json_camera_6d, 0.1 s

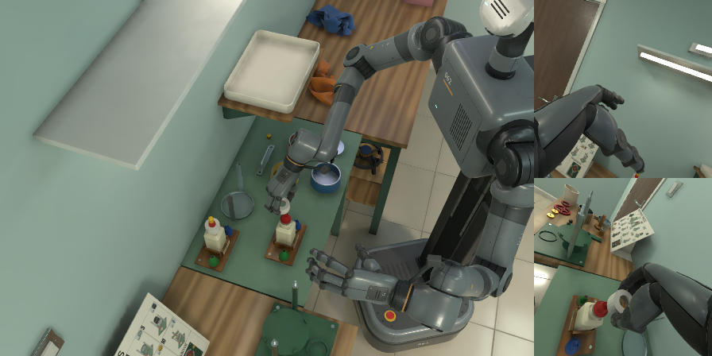R 49 82 1588, 1 59 80, -72 56 -40, 39, tips 17 20 123, 26 75 125, 6 75 124, -13 42 57. L 147 156 1060, -47 -47 74, 87 -11 49, 96, tips 17 13 122, 29 -106 124, 6 -107 125, -18 -107 121. Base. Camera 1564, -3 -58 -81
{"right": {"position": [0.049, 0.082, 1.588], "rotation": [0.689, 0.577, -0.439, -0.724, 0.561, -0.401], "gripper": 0.039, "thumb": [0.017, 0.020, 0.123], "index": [0.026, 0.075, 0.125], "middle": [0.006, 0.075, 0.124], "ring": [-0.013, 0.042, 0.057]}, "left": {"position": [0.147, 0.156, 1.060], "rotation": [0.152, -0.874, -0.462, 0.868, -0.105, 0.485], "gripper": 0.096, "thumb": [0.017, 0.013, 0.122], "index": [0.029, -0.106, 0.124], "middle": [0.006, -0.107, 0.125], "ring": [-0.018, -0.107, 0.121]}, "base": [0.000, 0.000, 0.000]}

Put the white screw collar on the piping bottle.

{"right": {"position": [0.052, 0.084, 1.588], "rotation": [0.689, 0.575, -0.441, -0.725, 0.559, -0.403], "gripper": 0.025, "thumb": [0.018, 0.038, 0.120], "index": [0.025, 0.066, 0.123], "middle": [0.006, 0.065, 0.122], "ring": [-0.013, 0.041, 0.058]}, "left": {"position": [0.147, 0.156, 1.060], "rotation": [0.152, -0.874, -0.461, 0.868, -0.105, 0.485], "gripper": 0.096, "thumb": [0.017, 0.013, 0.122], "index": [0.029, -0.106, 0.124], "middle": [0.006, -0.107, 0.125], "ring": [-0.018, -0.107, 0.121]}, "base": [0.000, 0.000, 0.000]}
